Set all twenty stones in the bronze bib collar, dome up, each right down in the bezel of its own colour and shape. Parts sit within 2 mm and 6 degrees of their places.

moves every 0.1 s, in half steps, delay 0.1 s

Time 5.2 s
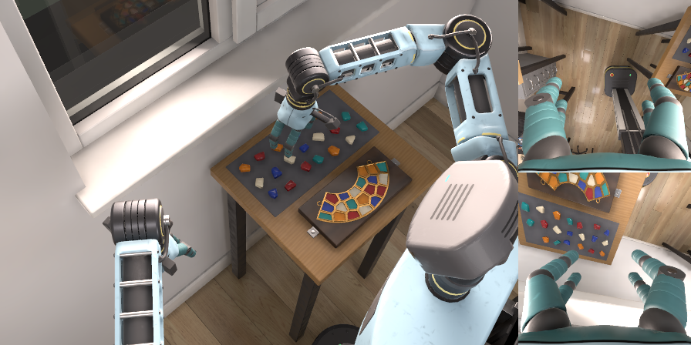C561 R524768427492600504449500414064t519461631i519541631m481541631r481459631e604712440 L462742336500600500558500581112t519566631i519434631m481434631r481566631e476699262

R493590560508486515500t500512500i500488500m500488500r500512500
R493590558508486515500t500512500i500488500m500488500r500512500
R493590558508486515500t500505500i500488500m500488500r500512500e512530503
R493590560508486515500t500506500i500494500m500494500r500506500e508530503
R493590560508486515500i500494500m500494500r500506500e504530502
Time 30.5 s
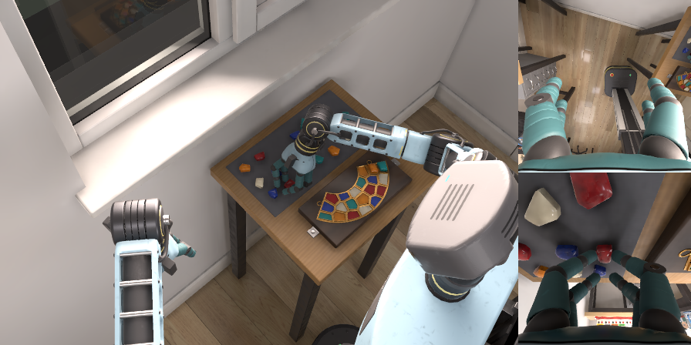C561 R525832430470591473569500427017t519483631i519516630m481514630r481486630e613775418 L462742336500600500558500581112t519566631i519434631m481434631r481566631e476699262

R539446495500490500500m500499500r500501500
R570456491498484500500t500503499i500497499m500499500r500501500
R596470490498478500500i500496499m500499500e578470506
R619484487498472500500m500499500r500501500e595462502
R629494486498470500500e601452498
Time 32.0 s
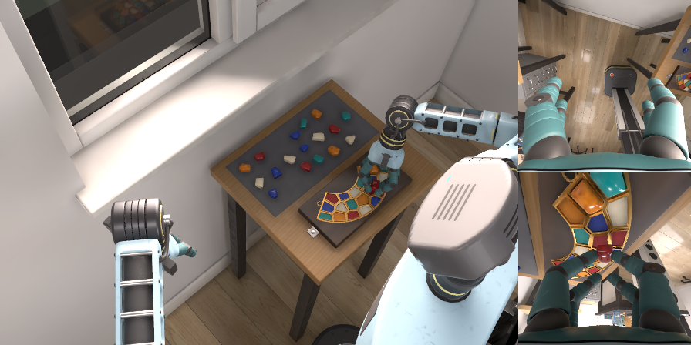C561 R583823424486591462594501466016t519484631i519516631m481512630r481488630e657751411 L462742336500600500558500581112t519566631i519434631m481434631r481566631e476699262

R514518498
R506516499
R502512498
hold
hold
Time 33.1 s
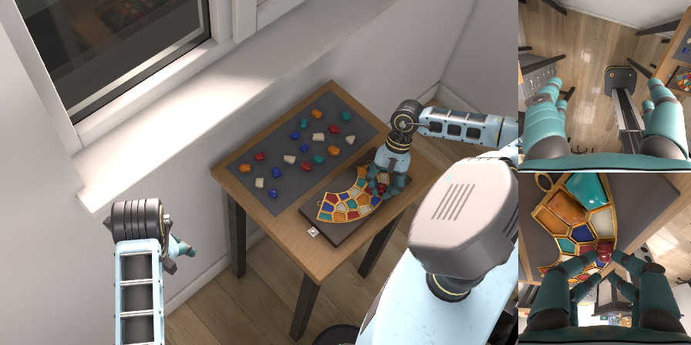C561 R586827424487591462594500466016t519484631i519516631m481512630r481488630e657752411 L462742336500600500558500581112t519566631i519434631m481434631r481566631e476699262

R502510496i500499500
R500508498t500499500i500501500m500501500r500499500
Rt500499500i500502500m500502500r500498500
R500500498
R500490498m500501500r500499500
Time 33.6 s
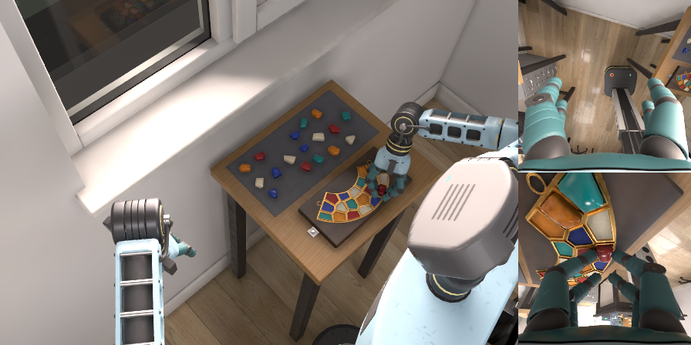C561 R586829423486591462594500465019t519483631i519518631m481514630r481486630e657752410 L462742336500600500558500581112t519566631i519434631m481434631r481566631e476699262

R500480498
R494476499m500503501r500497501
R486476502r500496501
R477482505t500499500m500504501
R475492507r500497501
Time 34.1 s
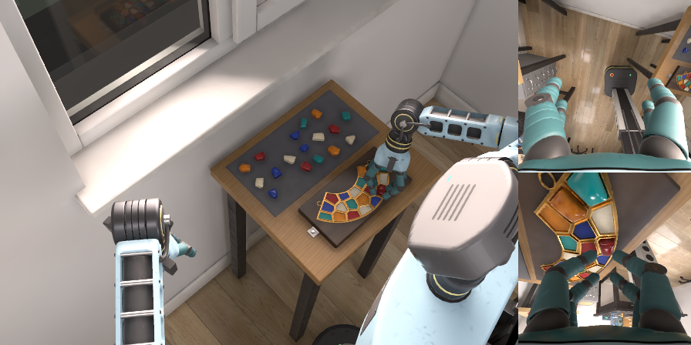C561 R584825424486591462594500465019t519482631i519518631m481516630r481483630e657752411 L462742336500600500558500581112t519566631i519434631m481434631r481566631e476699262

R479500505
R488508502
hold
hold
hold
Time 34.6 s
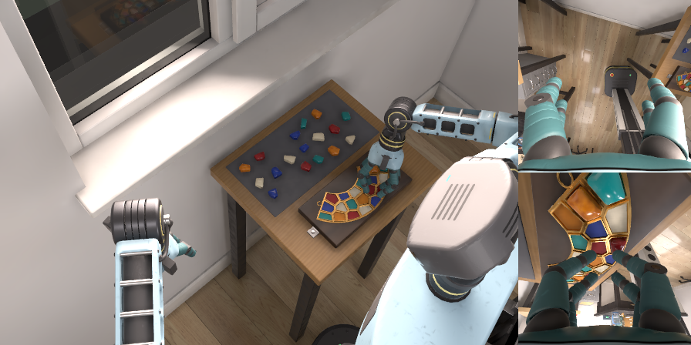C561 R581826425486591462594499465020t519482631i519518631m481518631r481482631e654752414 L462742336500600500558500581112t519566631i519434631m481434631r481566631e476699262

hold
Ri500501501
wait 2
R500500498500500502500
R500496500
R498492504500504502500
R491486511500510500500t500497500i500503500m500504500r500497500
R474484531500526500500
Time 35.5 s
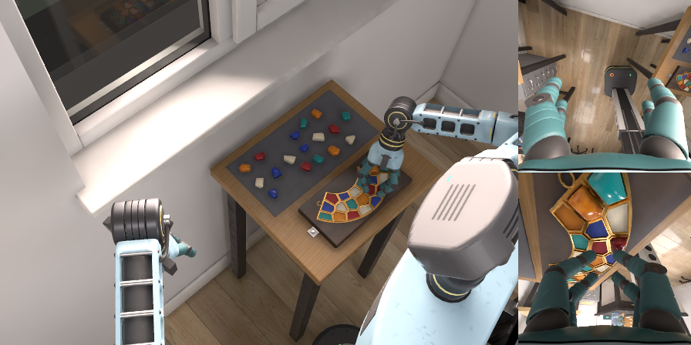C561 R581825425485591462593500464021t519481631i519519631m481518631r481482631e654752414 L462742336500600500558500581112t519566631i519434631m481434631r481566631e476699262

R453486557500546500500
R424490589500572500500i500501500
R403494619500592502500
R390496637502606500500e429542534
R385498647502612502500e416552530
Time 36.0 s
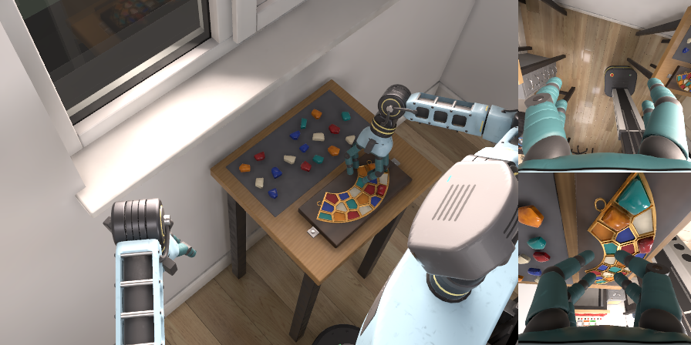C561 R569823440472591470572499431026t519479631i519521631m481522631r481479631e646755419 L462742336500600500558500581112t519566631i519434631m481434631r481566631e476699262

R387498643502610502500e408556525
R397496632502602502500e405550520
R416500604502582500500
R440504575502560500500
R464516544502536500500
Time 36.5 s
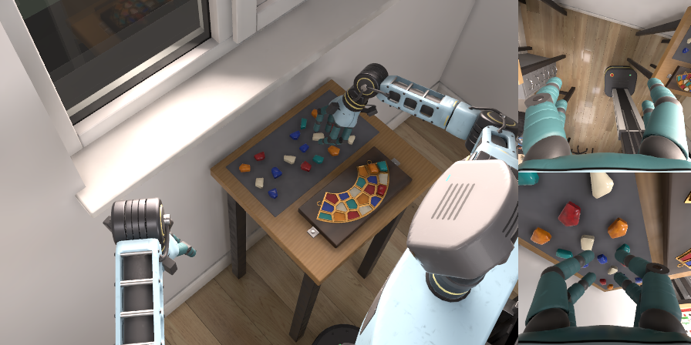C561 R549823467460591493514499401026t519479631i519522631m481522631r481479631e630764423 L462742336500600500558500581112t519566631i519434631m481434631r481566631e476699262

R481526520
R493530507
R498528500502504500500
R500518500
R502512498
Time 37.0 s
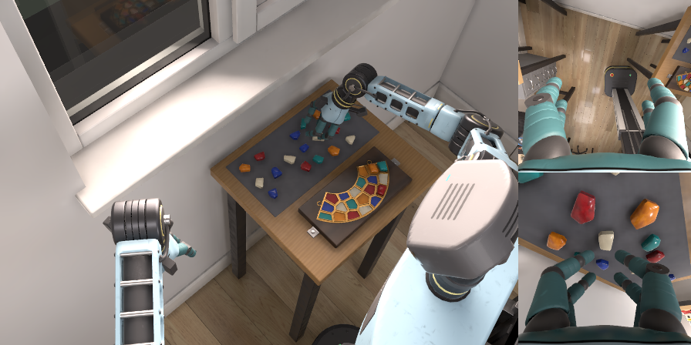C561 R545828471459591498502499400026t519479631i519522631m481522631r481479631e626767423 L462742336500600500558500581112t519566631i519434631m481434631r481566631e476699262

hold
hold
hold
R500498498
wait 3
R500510498
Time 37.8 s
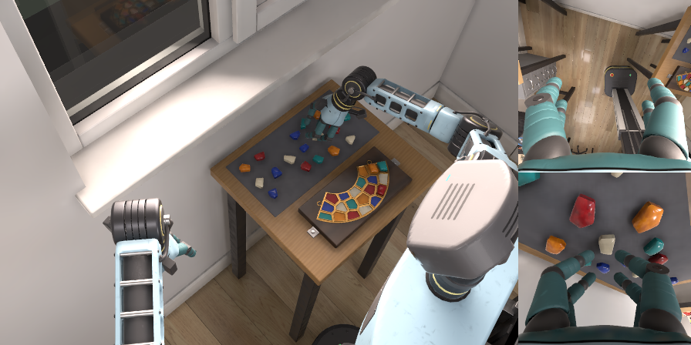C561 R545829471459591499501500400026t519479631i519522631m481522631r481479631e626767423 L462742336500600500558500581112t519566631i519434631m481434631r481566631e476699262

R498520498
R498524498
R500520498i500498499r500501499
R502512498t500503499i500495498m500496499r500505498
R502506498t500504500i500495500m500496500r500505500
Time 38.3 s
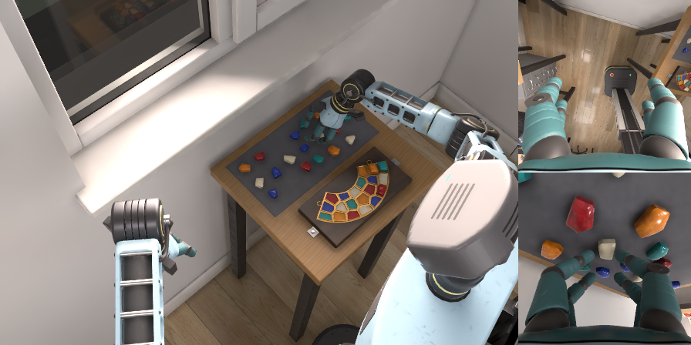C561 R545833471459591499502500400026t519479631i519521631m481522631r481479631e624768422 L462742336500600500558500581112t519566631i519434631m481434631r481566631e476699262

hold
Rt500503501i500497501m500497501
Rt500504501i500496501m500497501r500503501
Rt500504500i500497500m500496500
Rt500502499i500495498m500497499r500504499
Rt500502498
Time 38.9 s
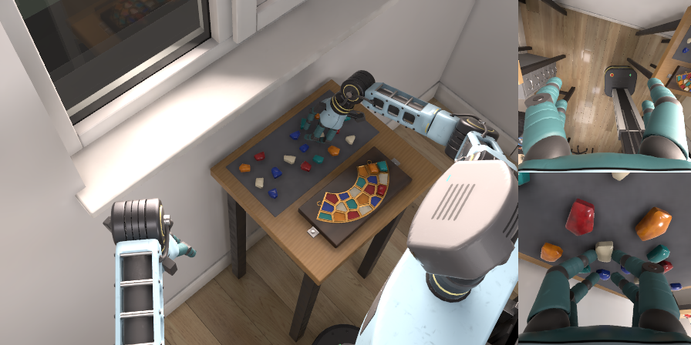C561 R545834471459591499501500400017t519483631i519516631m481515631r481486631e624769422 L462742336500600500558500581112t519566631i519434631m481434631r481566631e476699262

R500498498t500505498i500492497m500496498r500505498
R500490498i500493498m500497499
R500474498
R504460497502496500500
R511448489502490500500
R521446478500478500500
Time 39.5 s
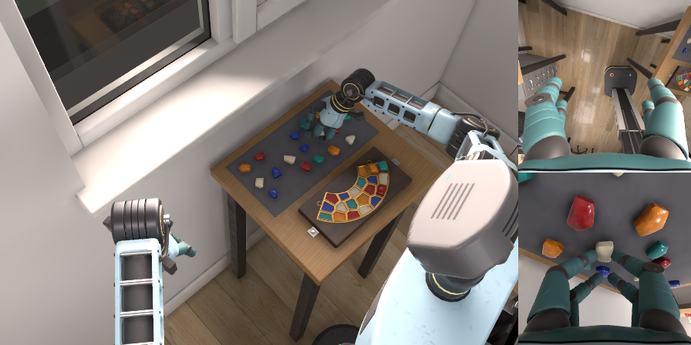C561 R545830471459591499502500400016t519484631i519516631m481512629r481490629e626767423 L462742336500600500558500581112t519566631i519434631m481434631r481566631e476699262

R535456464500464500500
R550470452498450500500
R560484441500438500500
R566492436500432500500e547474494
R569496434500430502500
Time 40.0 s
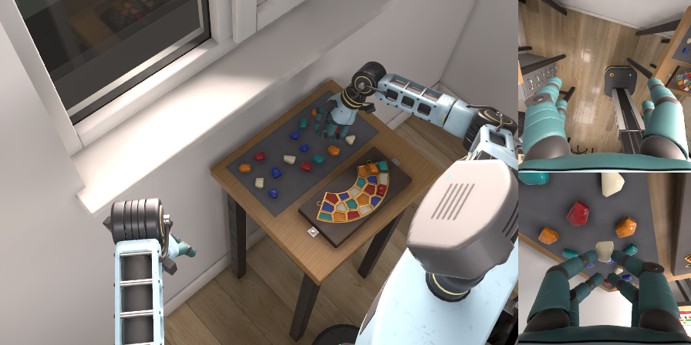C561 R552823465461591490525501403016t519484631i519516631m481512629r481490629e633762423 L462742336500600500558500581112t519566631i519434631m481434631r481566631e476699262

R571498434498428500500
R573500434498428500500
R573500432498428500500
R573500432498428500500
R575498433498428500500
